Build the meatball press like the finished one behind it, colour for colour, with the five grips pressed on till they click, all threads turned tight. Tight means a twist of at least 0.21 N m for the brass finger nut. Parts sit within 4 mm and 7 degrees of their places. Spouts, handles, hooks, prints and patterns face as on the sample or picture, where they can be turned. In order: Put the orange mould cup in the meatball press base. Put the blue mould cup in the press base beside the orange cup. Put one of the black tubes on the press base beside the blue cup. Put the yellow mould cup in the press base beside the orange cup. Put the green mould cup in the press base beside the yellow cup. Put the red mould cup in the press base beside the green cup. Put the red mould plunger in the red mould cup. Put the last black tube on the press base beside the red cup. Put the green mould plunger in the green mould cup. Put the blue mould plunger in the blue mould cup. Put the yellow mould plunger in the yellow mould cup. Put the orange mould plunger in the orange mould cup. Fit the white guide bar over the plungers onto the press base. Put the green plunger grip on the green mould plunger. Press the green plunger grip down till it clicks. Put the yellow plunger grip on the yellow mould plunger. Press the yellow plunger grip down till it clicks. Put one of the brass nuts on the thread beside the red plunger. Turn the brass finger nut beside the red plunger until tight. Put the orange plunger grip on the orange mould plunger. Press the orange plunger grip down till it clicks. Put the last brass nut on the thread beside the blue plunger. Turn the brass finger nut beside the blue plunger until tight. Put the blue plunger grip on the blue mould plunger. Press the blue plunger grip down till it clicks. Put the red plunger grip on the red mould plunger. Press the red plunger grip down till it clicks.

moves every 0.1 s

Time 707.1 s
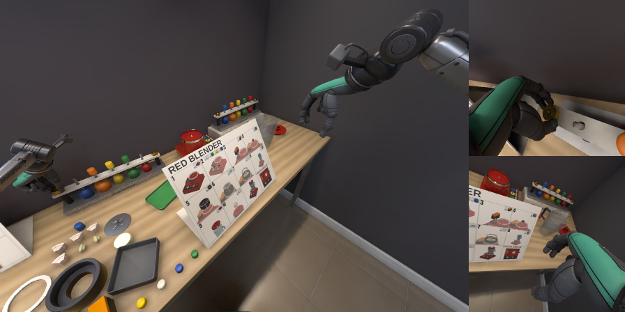C539 R561552344500600500474500597063t515507625i524585625m506585625r490540566l478539559e622540266 L339617340499600500599501489023t515473624i524434625m506435625r490460559l479460553e390566257 E500536

L500499499500531500500t501483495i499508498m500508497l500499498
L500498500501531500500r500499498
L500498500501530500500m499508497r500499499l500499499
L499498500501529500500l500499499
L499498500500528500500
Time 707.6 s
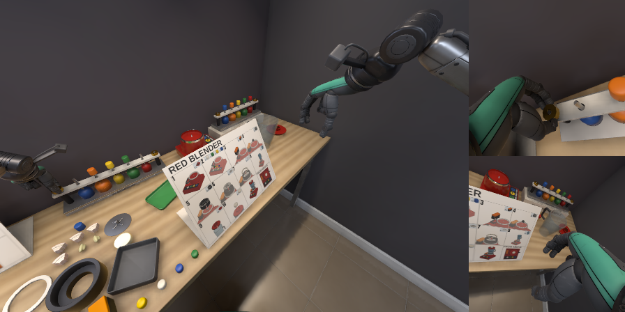C539 R561552344500600500474500597063t515507625i524585625m506585625r490540566l478539559e622540266 L339617340500600500583500445023t516473624i524434625m506436625r490459557l478459551e383562244 E500536

L500498500500527500500r499499499
L500498500500528500500
L500498500501528500500
L500499499501530500500
L500499499500534500500
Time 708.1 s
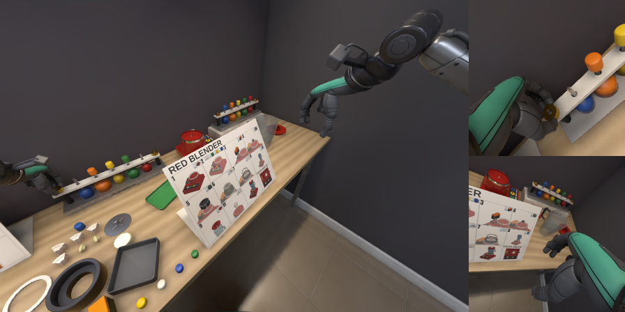C539 R561552344500600500474500597063t515507625i524585625m506585625r490540566l478539559e622540266 L339617340500600500548500412022t516472624i524434625m506436625r490458556l478458551e381559241 E500536

L500500500500536500500
L500500500500536500500
L500500500500531500500
L501500500500523500500
L501500500500514500500t499492498i499505499m500503499
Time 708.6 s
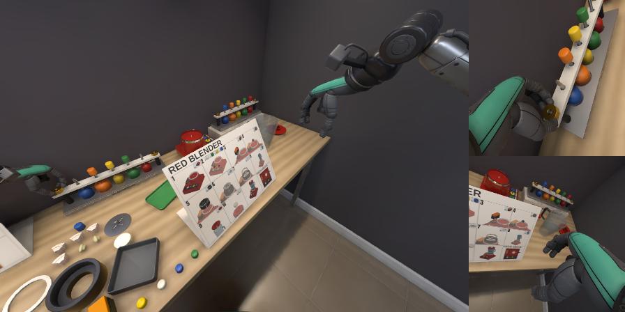C539 R561552344500600500474500597063t515507625i524585625m506585625r490540566l478539559e622540266 L339617340500600500494500400022t516472624i524434625m506436625r490458556l478458551e385562250 E500536

Lt500499500i500499500m500500501
L500499499500499501500t500501500m500499500
L500499499500492501500t500501500i500498500m500498500
L500499499500483500500t500502500i500498500m500498499
L499498499499474500500t500502500i500497500m500497500
